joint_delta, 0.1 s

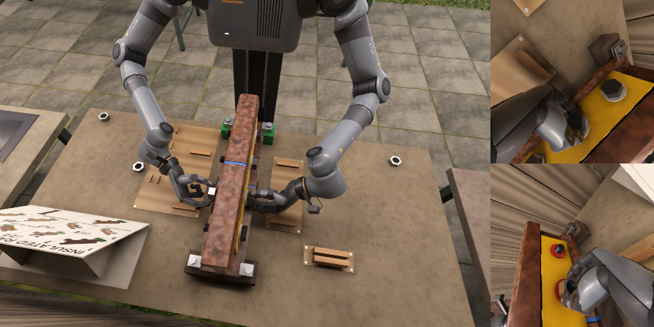R joints 13 46 -35 104 92 -27 69, 555 -65 114, 0 100 0, 80 0 -60, 30, tips 17 23 123, 26 69 124, 6 69 124, -14 43 57. L joints 19 39 -27 98 87 -64 108, 554 67 113, 0 -100 -1, -17 -1 99, 30, tips 18 -22 123, 26 -69 125, 6 -68 124, -14 -42 57. Torso joints 696. Base. Camera 840 87 795, -51 -8 -86, -15 99 0

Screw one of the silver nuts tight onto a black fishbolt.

R567534462496495393743486t504531490i499484495m500484494r500500500 L455501499539459597403485t503469490i499516496m500514494r500500500 B500500500
